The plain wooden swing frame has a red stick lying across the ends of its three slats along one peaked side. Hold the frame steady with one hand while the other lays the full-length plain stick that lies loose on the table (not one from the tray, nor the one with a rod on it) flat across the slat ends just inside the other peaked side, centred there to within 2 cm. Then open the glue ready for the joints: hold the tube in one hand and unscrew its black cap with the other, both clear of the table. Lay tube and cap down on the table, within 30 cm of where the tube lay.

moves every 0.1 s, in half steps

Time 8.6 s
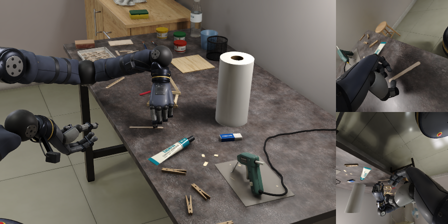C529 R453661515576500565477594526028t515525624i524568625m506568625r490540566l479539560e369650422 L494694580500600500500500600013t517473607i518433608m506456575r490460566l479461560e430673633

L499520499
L500516500
L500510500
L500506500
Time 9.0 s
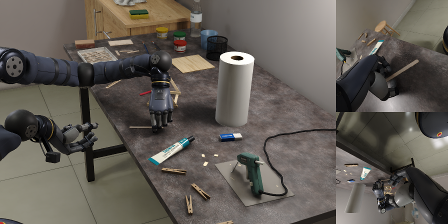C529 R453661515576500565477594526028t515525624i524568625m506568625r490540566l479539560e369650422 L493697580500600500499500600013t517473607i518433608m506456575r490460566l479461560e429674633

L500504500
Lt500500499
hold
Li499500500
R500500500501500501500 Lt501496500i500504500
R501500499506500505500
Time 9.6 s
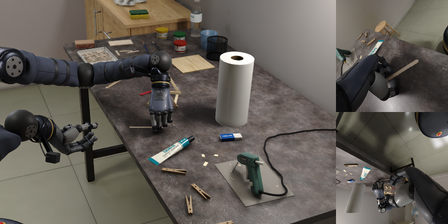C529 R453661515576500565477593527028t515525624i524568625m506568625r490540566l479539560e369650422 L493697579500600500500500600011t517471606i518435607m506456575r490460566l479461560e429675633

R501500499516500512500 Li500504501
R501500501528500523500 Lt500497500i501504501
R501500501538500533500 Li501504501
R500500500544500538500 Lt500498500i501505500
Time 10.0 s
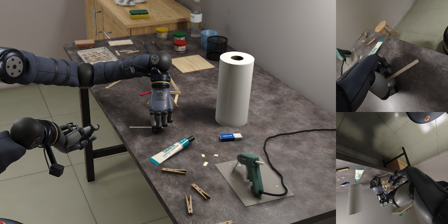C529 R453661515576500565460578547028t515525624i524568625m506568625r490540566l479539560e369656423 L494697579500600500499500600005t518468606i519440607m506456575r490460566l479461560e429675633

R500500500548500540500 L499502501t500498500i500505500
R501500501549500541500 Lt500497500i500504500
R503500500549500544500 Lt500497500i500504500
R501500499549500541500 Lt500497500i501504501
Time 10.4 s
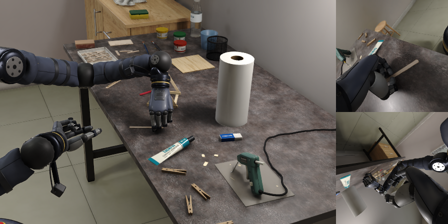C529 R453661515576500565440540570028t515525624i524568625m506569625r490540566l479539560e368667426 L493697579500600500499500600000t518465606i519444607m506456575r490460566l479461560e429675633

R500500500549500541500 Lt500501500i500500501
R503500503549500541500 Lt500499499i500501499m500500499r500499499l500500499
R506502505549500541500 Lt500497498i500502498m500500497r500500497l500500497
R509504508548500542500 L500500500t500496498i500504498
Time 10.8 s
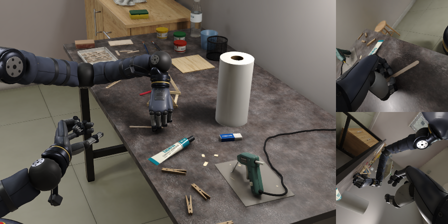C529 R454661515576500565435498576028t515525624i524568625m506569625r490540566l479539560e366679431 L493697580500600500499500600000t518465606i519444607m506456574r490460565l479461559e429675633

R510504510548500542500 L500496500m500500497r500500497
R512504511549502541500 L500488500m500500497r500500497l501499497
R513506512549502541500 L500478500m500500497
R513504512549500541500 L500460500500498500500m500500497r500500497
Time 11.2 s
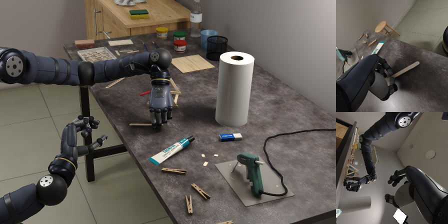C529 R456662517576500565444450566028t515525624i524568625m506569625r490540566l479539560e365690440 L493695580500600500500500600000t517465607i519445608m506456570r490460561l479460555e430673633

R513504512549500541500 L500444497500496500500m500500497r500499497l500499498
R515508514549502541500 L500434486500490500500
R516510518548506540500 L498434470500484500500m500500497l500499498
R522512526549510538500 L498446446500476500500
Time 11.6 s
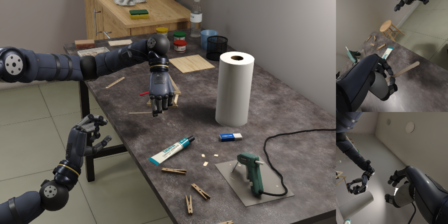C529 R461664521578500563470412537028t515525624i524568625m506569625r490540566l479539560e362700450 L493680575500600500490500599000t517465607i519445608m506456566r490459559l479459553e433668633

R528514532551514537500 L499458425500468500500m500499498r500499499
R531518534548518534500e483544588 L499468411499464499500
R529518533543518530500e484532581 L498472405499464499500
R521514528532514522500e488520565 L497474407499464499500
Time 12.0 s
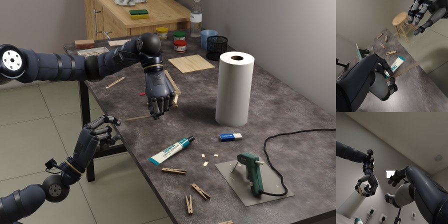C529 R467667527584499555493401509028t515525624i524568625m506569625r490540566l479539560e359709469 L493674558500600501467499594000t517465607i519445608m506455565r490459558l479459552e438666628

R515508517519510515500e493512545 L499474414497466500500
R507504507509504508500e495506523 L498480435497476500500
Re499502507 L499488458499484499500
L499494480
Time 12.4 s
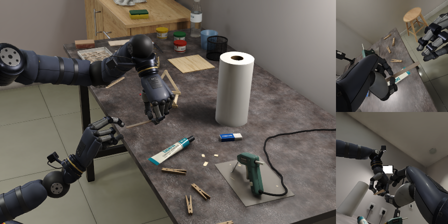C529 R469668529586500551501400500028t515525624i524568625m506569625r490540566l479539560e358711475 L493670543500600500449500586000t517465607i519445608m506455564r490458558l479459552e445667619

hold
hold
hold
hold
Re504496487
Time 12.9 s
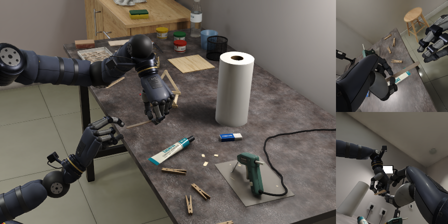C529 R469668529586500551500400500028t515525624i524568625m506569625r490540566l479539560e358711475 L493669543501600499449501586000t517465607i519445608m506455564r490458558l479459552e445667618

Re509490473
Re512488467
Re512486467
Re513484466
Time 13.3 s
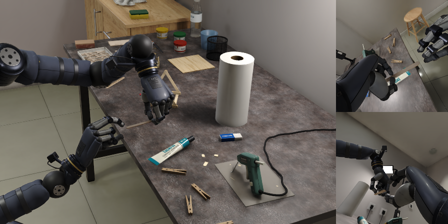C529 R469668529586501551500400500028t515525624i524568625m506569625r490540566l479539560e360709468 L493669543501600499449501586000t517465607i519445608m506455564r490458558l479459552e445667618

Re513480466
Re516478466
Re517476464
Re519474465
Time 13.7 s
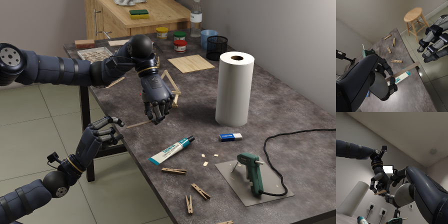C529 R469668529586500551500400500028t515525624i524568625m506569625r490540566l479539560e363704461 L493669543501600499449501586000t517465607i519445608m506455564r490458558l479459552e445667618

Re520470464
R499498501e523464464
Re526458464
Re527454465
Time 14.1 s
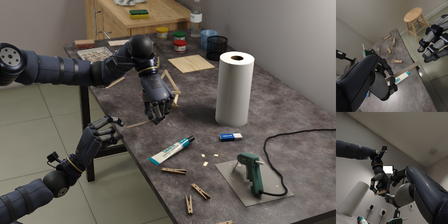C529 R469668530586500551500400500028t515525624i524568625m506569625r490540566l479539560e368696453 L493669543501600499449501586000t517465607i519445608m506455564r490458558l479459552e445667618

Rt500501500i500499500m500499500e529450469
R504500501t500505500i500496500m500495500e523462481
R507500504e516482498
R510500512t500504500i500496500m500495500e513494512
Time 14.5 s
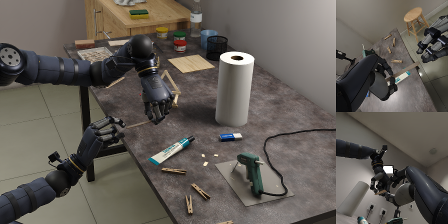C529 R469668530586500551500400500021t515528624i524565625m506565625r490540566l479539560e373689449 L493670543501600499449501586000t517465607i519445608m506455564r490458558l479459552e445667618

R516500518t500504500i500496500m500495500e515496522
R518498519i500496500m500495500e515496522
R513498515t500504500i500495500m500495500e512498517
R507500507t500504500i500495500m500495500e507498510
